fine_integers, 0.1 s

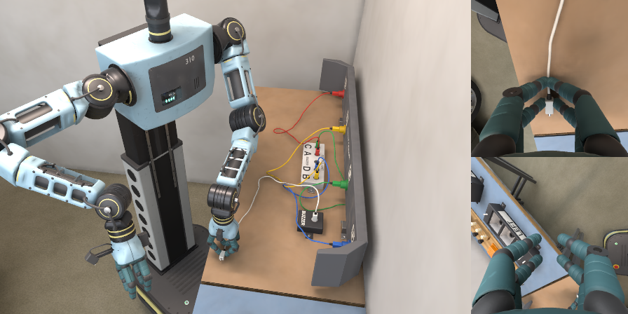R 414 -417 177, 38 -18 -91, -90 16 -41, 22, tips 19 -19 131, 19 19 131, -19 19 131, -19 -19 131. L 396 -115 17, 0 0 -100, 88 48 0, 0, tips 19 2 131, 19 -7 132, -19 -12 130, -19 11 130. Base. Camera 973 -634 1062, -53 53 -66, 71 70 -2
41416,-41731,17738,-18282,22454,-5743,2234,1893,-1907,13136,1857,1947,13114,-1857,1940,13103,-1857,-1910,13126,39614,-11472,1680,-16070,-26992,13,0,1856,193,13058,1857,-699,13184,-1857,-1151,13033,-1857,1132,13017,0,0,0

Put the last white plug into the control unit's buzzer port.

41405,-41704,17766,-18286,22454,-5753,2208,1891,-1958,13150,1857,1972,13131,-1857,1942,13120,-1857,-1914,13145,39538,-10381,4103,-16077,-27008,8,0,1856,-3307,10058,1857,4054,8061,-1857,3492,8645,-1857,-3466,8638,-1,0,1
